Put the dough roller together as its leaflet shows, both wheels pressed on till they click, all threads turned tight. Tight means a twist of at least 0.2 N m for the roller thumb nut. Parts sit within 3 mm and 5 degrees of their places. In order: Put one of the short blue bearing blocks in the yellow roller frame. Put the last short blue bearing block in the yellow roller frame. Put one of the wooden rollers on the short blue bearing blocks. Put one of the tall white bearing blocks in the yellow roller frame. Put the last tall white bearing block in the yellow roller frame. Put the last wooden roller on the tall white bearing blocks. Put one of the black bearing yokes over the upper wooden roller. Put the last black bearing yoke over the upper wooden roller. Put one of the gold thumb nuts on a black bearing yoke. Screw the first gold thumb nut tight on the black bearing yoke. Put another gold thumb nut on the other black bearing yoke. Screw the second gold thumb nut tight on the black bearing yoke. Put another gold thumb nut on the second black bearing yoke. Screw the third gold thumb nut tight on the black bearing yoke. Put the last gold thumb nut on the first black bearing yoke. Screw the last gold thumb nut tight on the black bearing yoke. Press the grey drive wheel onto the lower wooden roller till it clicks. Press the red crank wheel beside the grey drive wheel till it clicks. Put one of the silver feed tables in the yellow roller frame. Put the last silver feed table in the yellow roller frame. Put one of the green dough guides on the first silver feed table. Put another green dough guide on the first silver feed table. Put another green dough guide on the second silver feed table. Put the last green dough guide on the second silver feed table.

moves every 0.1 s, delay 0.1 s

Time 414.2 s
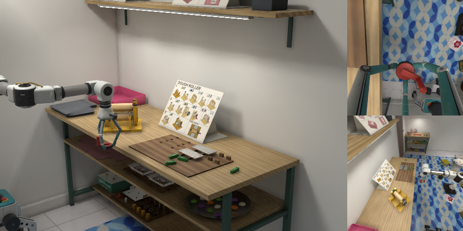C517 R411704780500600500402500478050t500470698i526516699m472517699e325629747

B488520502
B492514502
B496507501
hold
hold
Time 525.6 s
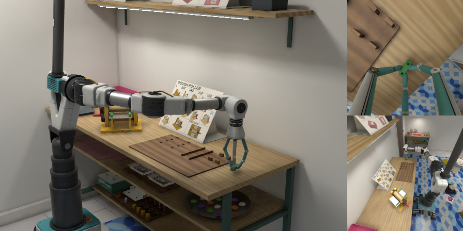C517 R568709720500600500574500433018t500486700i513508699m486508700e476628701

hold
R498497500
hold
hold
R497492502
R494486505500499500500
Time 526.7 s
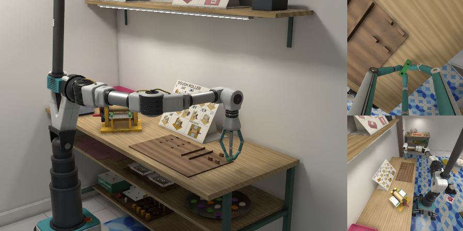C517 R562701727501600500580499439018t500486700i513508699m486508700e473626697

R444482573500467501500
R443482574500464501500
R442482574501461501500
R442482574501458501500e509493512
R442482574500456501500
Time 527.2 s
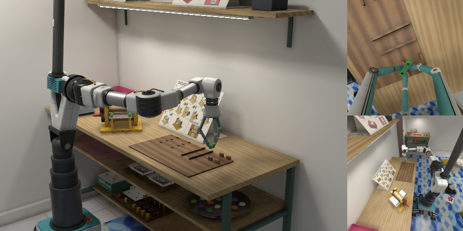C517 R542694755501600499598499479018t500486700i513508699m486508700e471625695

R443482574500454501500
R443482575500452501500
R443483574500451501500
R442482574500449501500e521489539
R442483574500448501500e521487543
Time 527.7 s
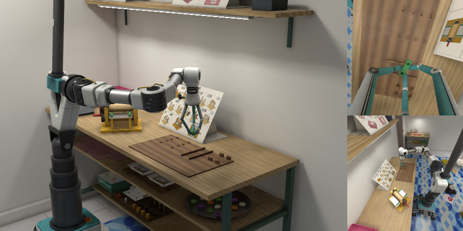C517 R520687785501600500591500541018t500486700i513508699m486508700e477622704

R443482574500447501500e521485549
R443482574500447501500e520485554
R443482574500446500500
R443482574500446500500
R442483574500446500500
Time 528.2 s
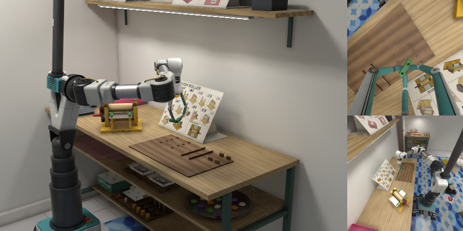C517 R498680814501600499541501591018t500486700i513508699m486508700e486616724

R442483574500447501500e509487572
R443483574501447501500e504486574
R443482574501448501500
R443482574501448500500
R442482574501450500500
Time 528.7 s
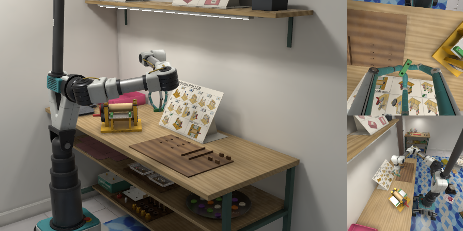C517 R476674843501600499470501595018t500486700i513508699m486508700e489611754

R442483574501451500500
R442483574501453500500e477492580
R442483574501455500500e471491578
R443482574501457500500
R443483573501459500500
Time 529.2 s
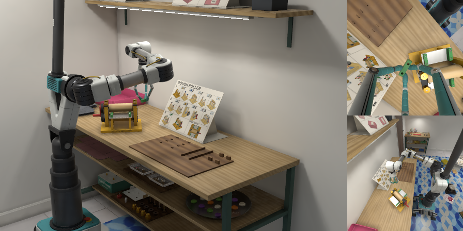C517 R454667873500600500418500557018t500486700i513508699m486508700e482607787

R444489571501463499500
R447497567501467499500e453502566
R457513554501472500500e461508552
R469529539501476500500
R482543522501481500500
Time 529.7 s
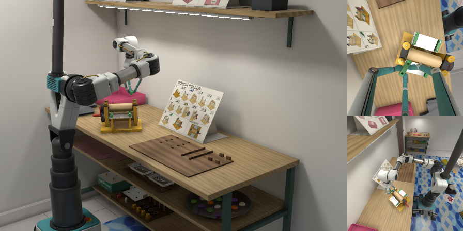C517 R434664900500600500401500510018t500486700i513508699m486508700e465606815

R491548510501485500500
R496544504501490500500
R498536501
R498523500
R499513499
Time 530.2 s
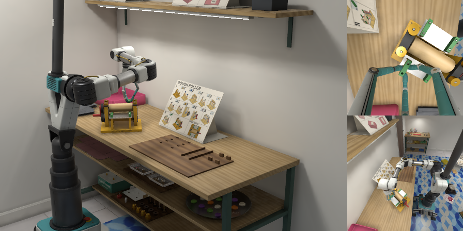C517 R429680906500600501400500490018t500486700i513508699m486508700e463616820

R499505500
R499502500
hold
hold
hold
